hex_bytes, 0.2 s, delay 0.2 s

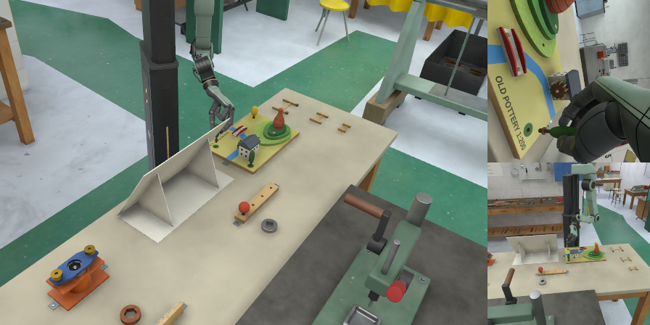R -29 1016 1502, -22 77 -60, 94 -1 -35, 12, tips 19 40 148, 31 71 150, 7 71 149, -13 51 67. Base. Camera 1121, 5 62 78, 100 -8 0

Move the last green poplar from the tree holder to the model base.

809805804800800800FFF800800800800800800800800800800800800800800800
